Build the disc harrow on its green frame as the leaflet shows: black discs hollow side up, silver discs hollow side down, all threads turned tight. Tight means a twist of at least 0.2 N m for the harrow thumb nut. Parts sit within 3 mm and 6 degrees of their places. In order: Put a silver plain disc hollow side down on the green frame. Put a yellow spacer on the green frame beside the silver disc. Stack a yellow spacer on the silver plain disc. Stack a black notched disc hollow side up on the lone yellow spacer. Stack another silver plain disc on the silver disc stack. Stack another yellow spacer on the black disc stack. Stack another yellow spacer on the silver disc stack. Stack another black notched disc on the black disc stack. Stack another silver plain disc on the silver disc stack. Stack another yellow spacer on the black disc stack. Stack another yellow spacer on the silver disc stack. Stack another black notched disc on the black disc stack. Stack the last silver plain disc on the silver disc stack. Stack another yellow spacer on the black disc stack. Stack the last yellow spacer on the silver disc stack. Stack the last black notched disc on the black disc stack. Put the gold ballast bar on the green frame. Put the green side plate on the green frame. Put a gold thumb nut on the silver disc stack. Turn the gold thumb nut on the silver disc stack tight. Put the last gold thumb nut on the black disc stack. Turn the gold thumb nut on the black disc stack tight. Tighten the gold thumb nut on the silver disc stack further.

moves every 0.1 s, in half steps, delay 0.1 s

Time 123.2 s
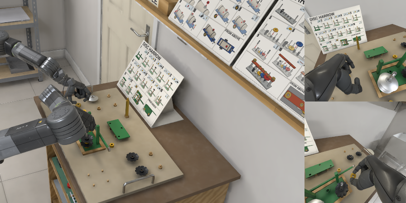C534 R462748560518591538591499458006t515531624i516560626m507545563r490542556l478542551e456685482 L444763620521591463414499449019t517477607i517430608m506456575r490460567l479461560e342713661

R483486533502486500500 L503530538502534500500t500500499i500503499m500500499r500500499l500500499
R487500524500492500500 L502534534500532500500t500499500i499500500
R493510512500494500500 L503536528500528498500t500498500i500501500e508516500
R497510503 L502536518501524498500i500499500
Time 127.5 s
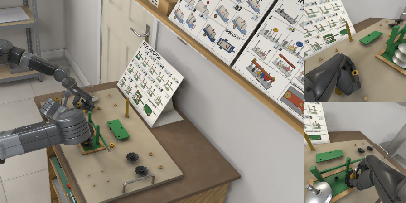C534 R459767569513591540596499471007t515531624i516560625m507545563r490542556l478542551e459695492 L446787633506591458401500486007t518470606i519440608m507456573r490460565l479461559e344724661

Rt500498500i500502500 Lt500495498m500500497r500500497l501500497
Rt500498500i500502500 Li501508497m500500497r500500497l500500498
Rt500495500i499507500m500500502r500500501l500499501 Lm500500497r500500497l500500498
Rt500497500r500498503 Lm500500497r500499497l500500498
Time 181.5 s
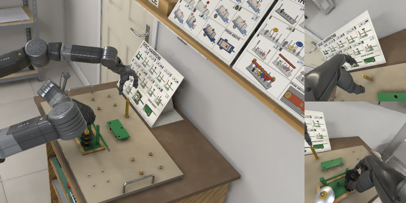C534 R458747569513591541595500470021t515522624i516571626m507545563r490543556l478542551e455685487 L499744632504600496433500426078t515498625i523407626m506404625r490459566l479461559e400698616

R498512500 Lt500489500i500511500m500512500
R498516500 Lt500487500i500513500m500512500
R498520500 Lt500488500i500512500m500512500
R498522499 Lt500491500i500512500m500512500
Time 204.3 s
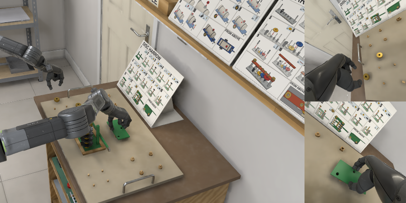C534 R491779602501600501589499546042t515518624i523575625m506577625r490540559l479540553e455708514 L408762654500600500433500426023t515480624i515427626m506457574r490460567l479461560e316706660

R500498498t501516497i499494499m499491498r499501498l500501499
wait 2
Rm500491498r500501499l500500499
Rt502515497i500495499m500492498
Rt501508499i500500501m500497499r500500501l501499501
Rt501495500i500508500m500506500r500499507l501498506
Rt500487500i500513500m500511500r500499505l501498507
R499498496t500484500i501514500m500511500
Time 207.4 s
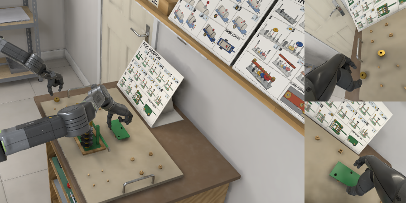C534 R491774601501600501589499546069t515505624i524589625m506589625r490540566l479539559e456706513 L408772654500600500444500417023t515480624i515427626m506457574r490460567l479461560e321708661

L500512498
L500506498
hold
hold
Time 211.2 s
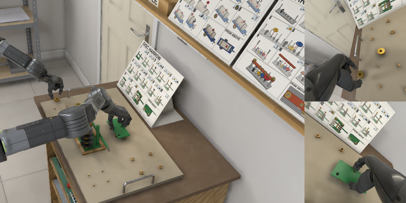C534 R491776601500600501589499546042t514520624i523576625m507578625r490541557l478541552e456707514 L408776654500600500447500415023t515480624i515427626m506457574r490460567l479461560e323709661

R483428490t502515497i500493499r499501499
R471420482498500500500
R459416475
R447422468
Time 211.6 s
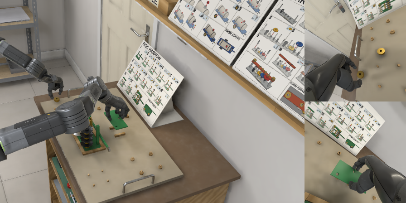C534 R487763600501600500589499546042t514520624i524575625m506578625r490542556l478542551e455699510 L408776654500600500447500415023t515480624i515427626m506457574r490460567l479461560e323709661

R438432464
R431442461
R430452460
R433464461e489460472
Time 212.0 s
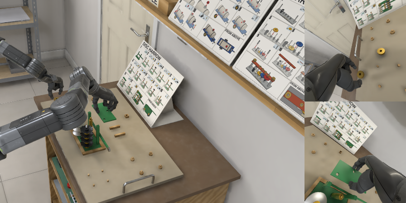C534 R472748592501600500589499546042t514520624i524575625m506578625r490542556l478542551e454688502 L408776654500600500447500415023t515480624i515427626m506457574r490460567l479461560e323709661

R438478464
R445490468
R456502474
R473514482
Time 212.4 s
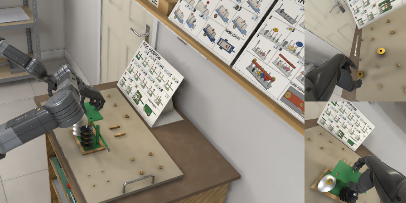C534 R460744585501600500589499546042t514520624i524575625m506578625r490542556l478542551e452681496 L408776654500600500447500415023t515480624i515427626m506457574r490460567l479461560e323709661

R485518489
R493514496
R497508497500498500500
R500504498
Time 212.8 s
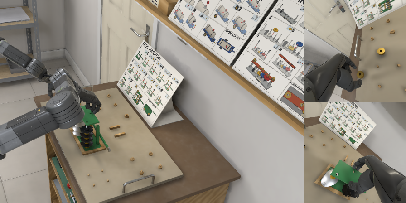C534 R457748583501600500589499546042t514520624i524575625m506578625r490542556l478542551e453681496 L408776654500600500447500415023t515480624i515427626m506457574r490460567l479461560e323709661

hold
hold
R499498496
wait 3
R506490484
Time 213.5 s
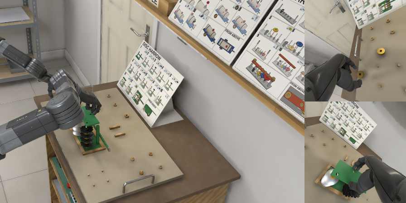C534 R457748583501600500588499547042t514520624i524575625m506578625r490542556l478542551e453682496 L408776654500600500447500415023t515480624i515427626m506457574r490460567l479461560e323709661

R516484465i499494499m500492498r500501500
R526478446t501508499i500498500m500496499r500500502l501499501
R531478435t501495500i500507500m500504500r500499504l501499504
R532484437t501486500i500512500m500510500r500499506l501498507
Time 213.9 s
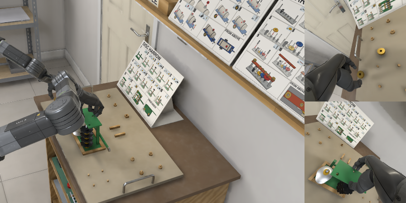C534 R461745575501600500588499547042t515520624i524576625m506579625r490542557l478541552e454682488 L408776654500600500447500415023t515480624i515427626m506457574r490460567l479461560e323709661

R529494443t500484500i500512500m500511500r500499504e501502444
R521508458t500489500m500507500l500500503
R514516472r500500502l500500502
R508518484r500500502
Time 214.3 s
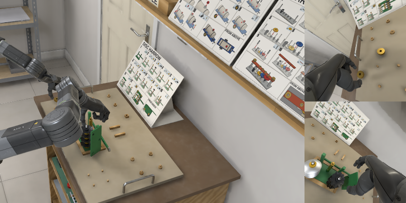C534 R466745565501600500588499547068t515506624i524588625m506589625r490541562l479539558e454682476 L408776654500600500447500415023t515480624i515427626m506457574r490460567l479461560e323709661

R502512491r500500502
R499506496r500500502
R499502496
Rr500499501
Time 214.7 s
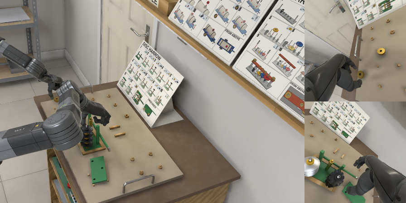C534 R467748564501600500588499547069t515504624i524588625m506589625r490541565l479539560e455684474 L408776654500600500447500415023t515480624i515427626m506457574r490460567l479461560e323709661

hold
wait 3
R502506485501502498500
R504514468501506496500t500504500i500497500m500497500
R507524447502512493500i500498500m500499500
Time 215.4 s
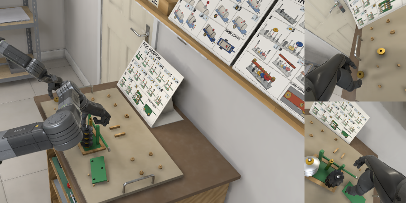C534 R468749563501600500589499547069t515504624i524588625m506589625r490540566l479539560e455685473 L408776654500600500447500415023t515480624i515427626m506457574r490460567l479461560e323709661

R510532434506516490500t500510500i500495500m500496500r500500499l500500499
R512542425505520486500t500501500i500499500m500500501r500500501l500499500
R512546425504522484500t500507500i500495500m500495500r500500499l500500499
R510548434505520486500t500498500i500500501m500498500r500500501l501500501
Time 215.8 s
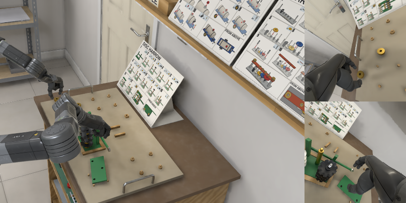C534 R470756550509600503593491536059t515512624i524584625m506586625r490540565l478539559e455689463 L408776654500600500447500415023t515480624i515427626m506457574r490460567l479461560e323709661

R509546444503518489500i500501500e502524475
R506542457502514491500i500502500
R504538468502510493500
R503534479501506496500
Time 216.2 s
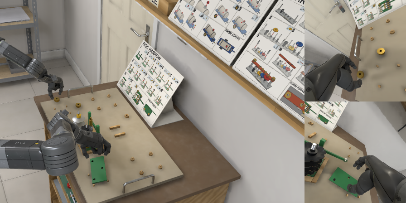C534 R473766538518598504596482523059t515510624i524584626m506584625r490540566l479539560e456695457 L408776654500600500447500415023t515480624i515427626m506457574r490460567l479461560e323709661

R501530487499504496500
R499520494500502498500
R500512498
R500504498
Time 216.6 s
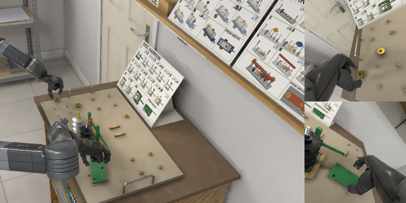C534 R473773535520598504596479520060t515510624i524585625m506584625r490540566l479539560e457699457 L408776654500600500447500415023t515480624i515427626m506457574r490460567l479461560e323709661

R498502499
R498500499
hold
hold
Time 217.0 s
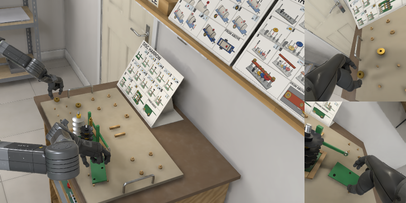C534 R473774535520598504596479520060t515510624i524585625m506584625r490540566l479539560e457700458 L408776654500600500447500415023t515480624i515427626m506457574r490460567l479461560e323709661

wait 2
R500506500
R502516501
R504526501
R504528501
R502522500
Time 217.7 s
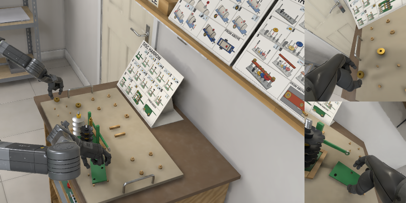C534 R474777535520598504596479520060t515510624i524585625m506584625r490540566l479539560e458702459 L408776654500600500447500415023t515480624i515427626m506457574r490460567l479461560e323709661

R502514500
R500508500
R500502498
hold
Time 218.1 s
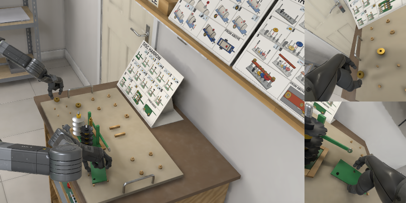C534 R474781536520598504596479520060t515510624i524585625m506584625r490540566l479539560e459704460 L408776654500600500447500415023t515480624i515427626m506457574r490460567l479461560e323709661

Rt500505500i500495500m500495500
R500500498
Rt500505500i500495500m500495500
Rt500501500i500499500m500499500
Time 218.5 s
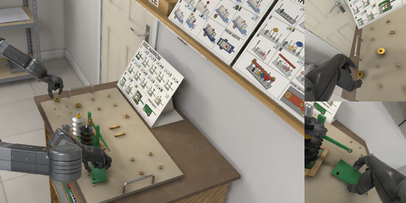C534 R474781536520598504596480520056t515511624i524582626m506582625r490540566l479539560e459704460 L408776654500600500447500415023t515480624i515427626m506457574r490460567l479461560e323709661

Rt501508500i500497500m500497500r500500499l500500499
Rr500500497l500500498
Rl500500497
Rt500508499i500496499m500496499r500500497
Rr500501498l500501498
Rr500501498
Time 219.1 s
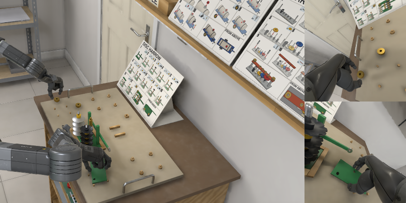C534 R474781536520598504596479520052t515513625i524580625m506580625r490540563l479539557e459704460 L408776654500600500447500415023t515480624i515427626m506457574r490460567l479461560e323709661

hold
Rt501507500i500496501m500496500
Rt501507499i500496500m500495499r500500499l500500499 L500498500
Rt501508500i499495500m500495500
Rt501509499m500494499r500501498l500500498
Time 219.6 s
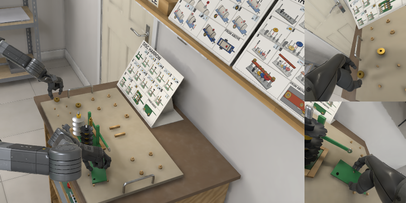C534 R474781536520598504596479520044t515518624i524577625m506577625r490541562l479540556e459704460 L408776654500600500447500415023t515480624i515427626m506457574r490460567l479461560e323709661

Rt501510499i499496500
Rt501511498i500496499m500493498r500501498
Rt501513498i500495499l500501499
R500502498
R500500498t501515497i499494499m500492498r500500498l500501498
R497496497
R497492497t502517497i499493499m500491498r500501498
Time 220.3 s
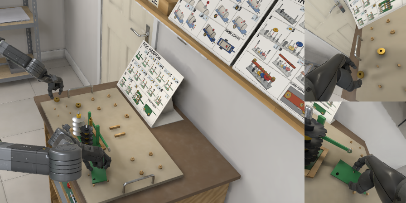C534 R474780536520598504596479520042t515519624i523575625m506577625r490542558l478541552e459704460 L408776654500600500447500415023t515480624i515427626m506457574r490460567l479461560e323709661

R498486499
R496480499
R495480497
R495480497
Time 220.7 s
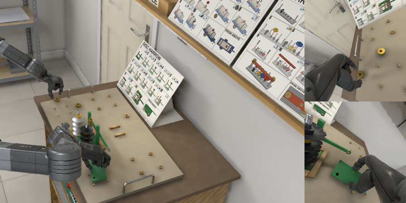C534 R474778535520598504596479520042t514519624i523575625m507577625r490543557l478541552e459703459 L408776654500600500447500415023t515480624i515427626m506457574r490460567l479461560e322709661

R496484499
R498488499
hold
hold
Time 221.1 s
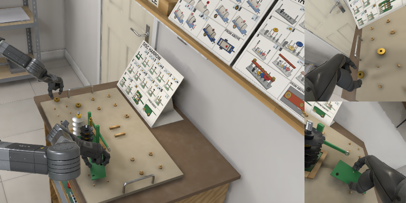C534 R473775535520598504596479520042t514519624i523575625m507577625r490543557l478541552e458701458 L408776654500600500447500415023t515480624i515427626m506457574r490460567l479461560e322709661

hold
R498490499e499492502
R498480499e495484497
R498474499e495484495
R500468498e493484489
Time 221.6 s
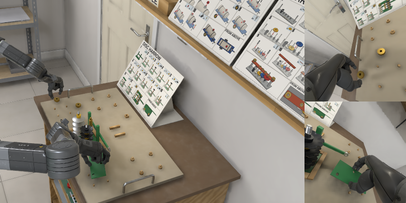C534 R473773535520598504596479520042t514519624i523575625m507577625r490543557l478541552e457699458 L408776654500600500447500415023t515480624i515427626m506457574r490460567l479461560e322709661

R500456500e491476488
R497446503e489472490
R494430510e487464497
R490422519e487458507
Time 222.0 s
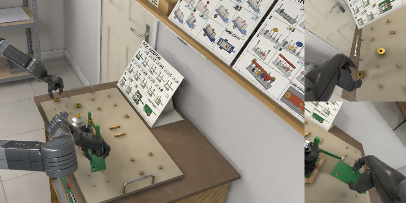C534 R473763536520598504596479520042t514519624i523575625m507577625r490543557l478541552e455695456 L408776654500600500447500415023t515480624i515427626m506457574r490460567l479461560e323709661

R487420532499496502500e489458515
R484426543499492506500e489456521
R480438552498488509500
R478446561498486509500
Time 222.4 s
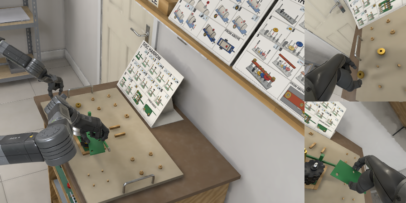C534 R470747544517598504596482524042t514519624i523575625m507577625r490543557l478541552e453686459 L408776654500600500447500415023t515480624i515427626m506457574r490460567l479461560e323709661

R476456568496486509500
R475466574496486509500
R472476577498484509500
R472484577498484509500
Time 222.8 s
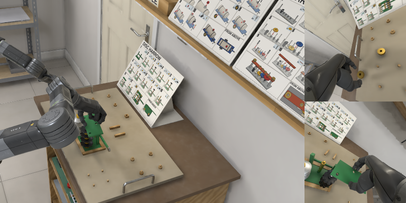C534 R465739560510599502593490534042t514519624i523575625m507577625r490543557l478541552e452680471 L408776654500600500447500415023t515480624i515427626m506457574r490460567l479461560e323709661

R473494575498486509500e497492571
R475504572498488509500
R478510561498490507500
R481518550499492506500
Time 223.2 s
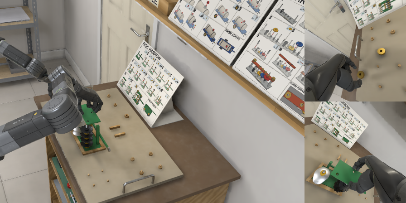C534 R459739576503600500590497544042t514519624i523575625m507577625r490543557l478541552e452678486 L408776654500600500447500415023t515480624i515427626m506457574r490460567l479461560e323709661

R488522534501494504500
R492524518
R498516507
R498512500
